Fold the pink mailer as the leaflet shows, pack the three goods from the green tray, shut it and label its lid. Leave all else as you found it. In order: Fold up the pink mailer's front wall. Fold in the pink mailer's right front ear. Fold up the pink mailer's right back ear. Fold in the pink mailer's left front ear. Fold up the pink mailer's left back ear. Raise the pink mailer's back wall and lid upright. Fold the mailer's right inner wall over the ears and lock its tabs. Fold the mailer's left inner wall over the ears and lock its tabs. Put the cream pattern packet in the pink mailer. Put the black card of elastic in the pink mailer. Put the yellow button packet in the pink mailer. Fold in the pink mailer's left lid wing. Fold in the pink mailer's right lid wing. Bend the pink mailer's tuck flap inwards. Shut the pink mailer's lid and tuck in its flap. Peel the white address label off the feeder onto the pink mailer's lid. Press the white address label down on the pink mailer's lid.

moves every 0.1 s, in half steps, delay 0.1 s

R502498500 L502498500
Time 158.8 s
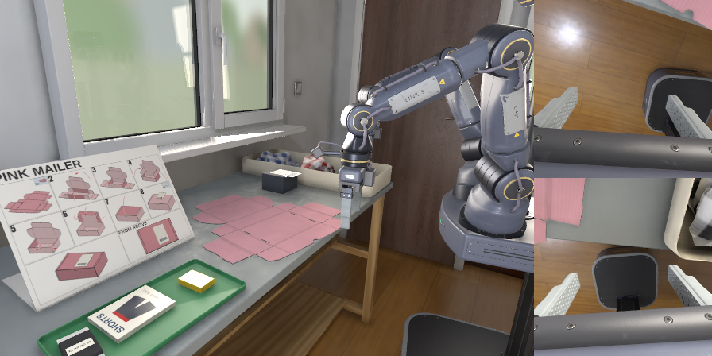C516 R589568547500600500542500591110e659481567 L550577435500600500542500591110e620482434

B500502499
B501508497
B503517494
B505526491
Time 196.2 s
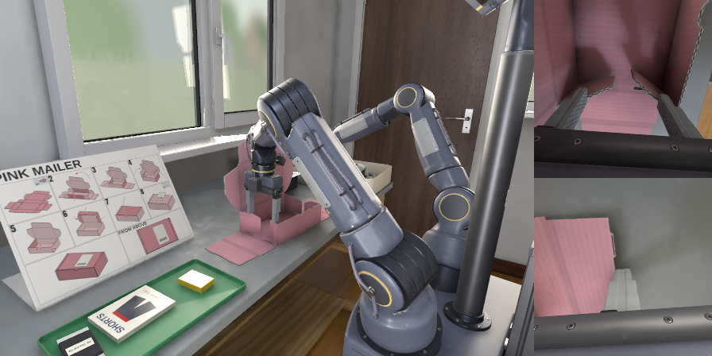C516 R554607546495600494565508575000e609511503 L496594477499600501575501434087e509511403

R480464478487500512500
R475466471487500512500
R470472465487500512500
R467482461485500513500
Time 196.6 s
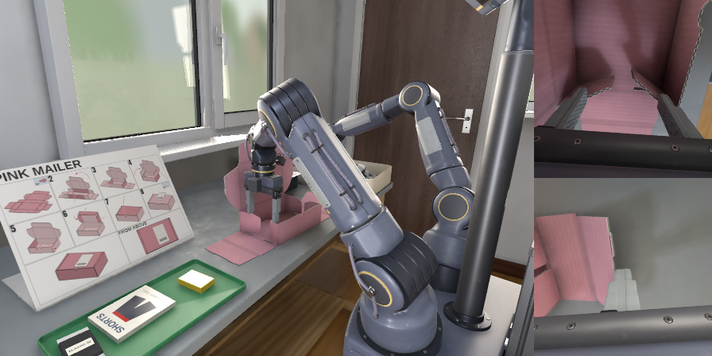C516 R552599543487598485565519574000e612510503 L496594477499600501575501434087e509511403

R466498458483498515500
R472524468483498515500 L503518496
R482546478487500512500
R489558484493500507500
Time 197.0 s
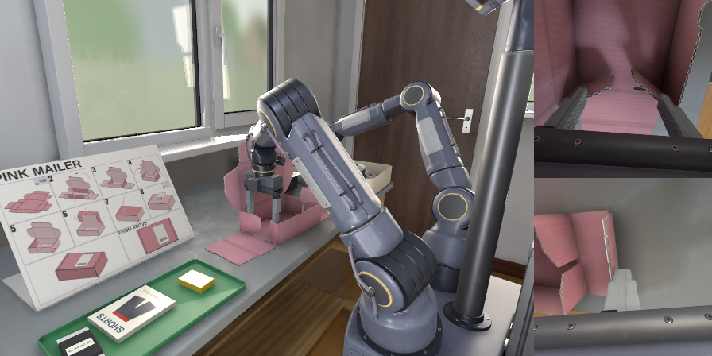C516 R546599536478594475562533571000e612511504 L496594477499600501575501434087e509511403

R493552486497500504500
R492524488
R490494488500500500540
R488472487500500500540
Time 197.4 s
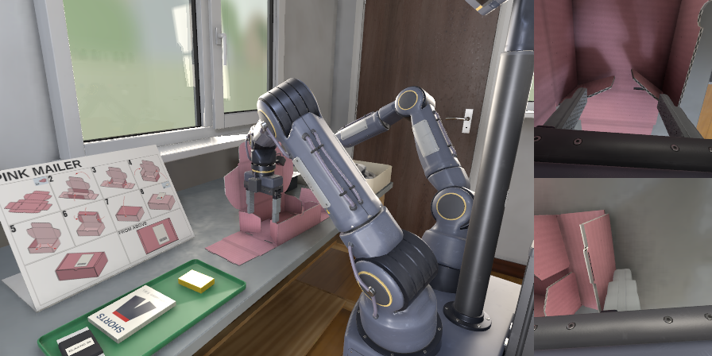C516 R544608534476593472561537570000e611514508 L496594477499600501575501434087e509511403

R487464485500500502540
R487462485500500502540
R487462483500500502540
R482462476498498502535
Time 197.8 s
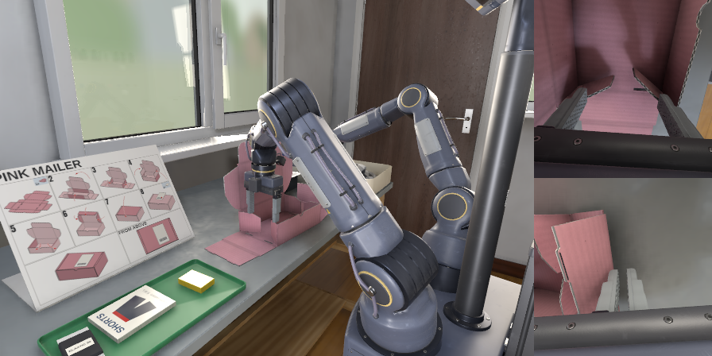C516 R543602533476593472561537570017e612512505 L497594477499600501575501434087e509511403

R476464469
R467472461500500500500
R462482454
R460488453
